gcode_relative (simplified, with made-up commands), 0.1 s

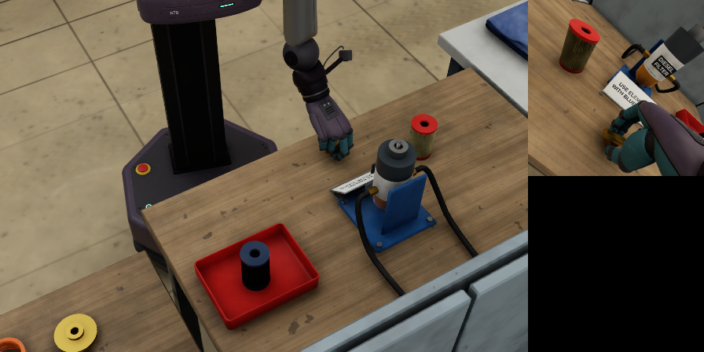R 458 264 18, 0 0 -100, 93 38 0, 14, tips 15 32 124, 24 61 125, 6 60 125, -10 40 59, -21 40 53. Camera 1494 -103 1238, -63 12 -77, 22 98 -2

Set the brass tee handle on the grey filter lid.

G91 G1 X1.1 Y0.4 Z9.8 A0.1 B-0.2 C0.5 S0.0
